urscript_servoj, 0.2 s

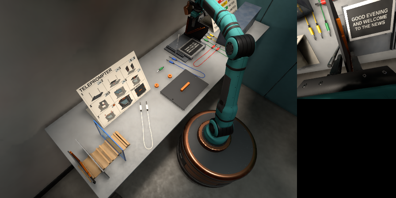R joints 46 16 81 -1 82 -34, 594 -550 151, 0 -3 -100, 20 98 -3, 27. Base. Camera 216 742 1058, 29 -46 -84, -85 -53 0
servoj([0.7963, 0.2806, 1.4094, -0.0164, 1.4263, -0.5966])
rq_move(193)
set_base([0.000, 0.000, 0.0000])

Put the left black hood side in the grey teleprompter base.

servoj([0.7942, 0.2772, 1.3622, -0.0163, 1.4768, -0.5952])
set_base([0.000, 0.000, -0.0003])
